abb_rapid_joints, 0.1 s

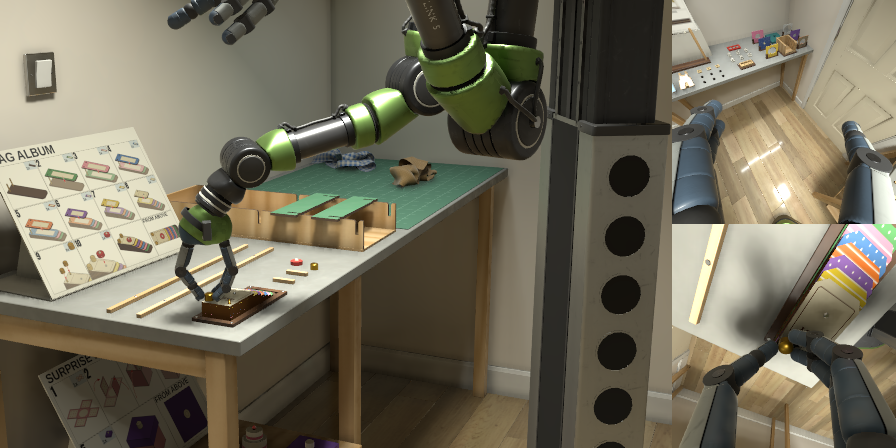R joints -14 3 73 -8 -37 -167, 520 -121 51, 0 0 -100, -99 -10 0, 12, tips 0 -15 145, 12 13 147, -12 14 146. L joints 43 3 142 57 -98 82, 490 419 523, 76 31 -57, 38 -92 1, 126, tips 0 75 145, 12 -74 147, -12 -74 147. Torso joints 824. Base. Camera 447 1435 547, -9 -97 -24, -100 10 0
T_ROB_R: MoveAbsJ [-13.9,2.9,73.4,-8.5,-36.8,-167.0], vmax, fine, tool0;
T_ROB_R: g_MoveTo 11.6;
T_ROB_R: Set_thumb [0.0,-15.0,145.3];
T_ROB_R: Set_index [11.5,13.4,146.6];
T_ROB_R: Set_middle [-11.5,14.0,146.5];
T_ROB_L: MoveAbsJ [42.8,2.7,141.7,56.6,-97.5,81.9], vmax, fine, tool0;
T_ROB_L: g_MoveTo 126.1;
T_ROB_L: Set_thumb [0.0,75.2,145.4];
T_ROB_L: Set_index [11.5,-74.1,146.5];
T_ROB_L: Set_middle [-11.5,-74.1,146.5];
Set_torso [823.7];
Set_base [0.0,0.0,0.0];

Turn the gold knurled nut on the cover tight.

T_ROB_R: MoveAbsJ [-14.0,2.9,73.4,-8.6,-36.9,-166.9], vmax, fine, tool0;
T_ROB_R: g_MoveTo 5.7;
T_ROB_R: Set_thumb [0.0,-13.3,145.2];
T_ROB_R: Set_index [11.5,8.4,146.5];
T_ROB_R: Set_middle [-11.5,10.0,146.1];
Set_base [0.1,0.0,0.0];
